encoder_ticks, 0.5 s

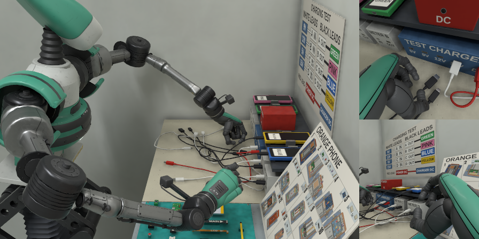R joints 83 62 -108 96 -133 -39 -116, 534 -112 124, 14 90 -41, 70 20 69, 6, tips 17 31 106, 18 62 108, 6 43 74, -10 40 66, -21 39 60. L joints 102 64 -116 99 -129 49 -70, 587 318 25, 19 -34 -92, -69 -71 12, 10, tips 18 -29 106, 18 -65 108, 7 -43 74, -10 -40 66, -22 -39 60. Torso joints 227. Base. Camera 504 -1185 714, -8 93 -36, 100 8 -2
2993,2754,823,3142,536,1603,724,6,17,31,106,18,62,108,6,43,74,-10,40,66,-21,39,60,3207,2771,726,3175,576,2604,1255,10,18,-29,106,18,-65,108,7,-43,74,-10,-40,66,-22,-39,60,227,0,0,2048

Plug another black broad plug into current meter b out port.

2993,2753,822,3140,536,1602,725,7,17,31,106,18,62,108,6,43,75,-10,40,66,-21,39,60,3165,2744,723,3142,542,2575,1291,10,18,-29,106,18,-65,108,6,-43,74,-10,-40,66,-21,-39,60,227,0,0,2048
